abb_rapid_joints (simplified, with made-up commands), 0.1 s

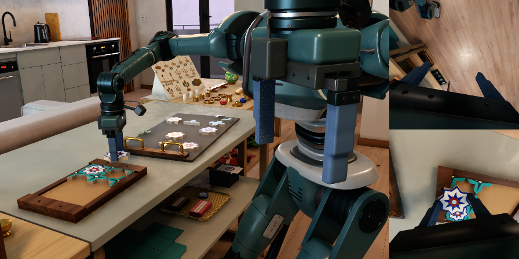R joints 84 65 -100 109 82 -76 68, 417 -313 82, 0 0 -100, 39 92 0, 67. L joints 2 109 12 100 111 -100 13, 358 472 339, 0 0 -100, 0 100 0, 110. Torso joints 389. Base. Camera 589 792 479, -34 -89 -29, -93 36 -3
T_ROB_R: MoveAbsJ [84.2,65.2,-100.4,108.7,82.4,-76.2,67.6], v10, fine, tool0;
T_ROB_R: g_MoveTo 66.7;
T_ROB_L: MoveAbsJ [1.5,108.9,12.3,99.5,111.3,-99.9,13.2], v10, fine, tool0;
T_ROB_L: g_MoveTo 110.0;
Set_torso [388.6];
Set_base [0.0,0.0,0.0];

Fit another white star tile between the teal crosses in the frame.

T_ROB_R: MoveAbsJ [82.2,60.8,-100.8,106.1,81.1,-74.2,71.3], v200, fine, tool0;
T_ROB_R: g_MoveTo 60.6;
T_ROB_L: MoveAbsJ [1.6,109.0,12.4,99.5,111.3,-99.9,13.2], v20, fine, tool0;
Set_torso [387.4];
Set_base [-0.1,-0.1,0.0];
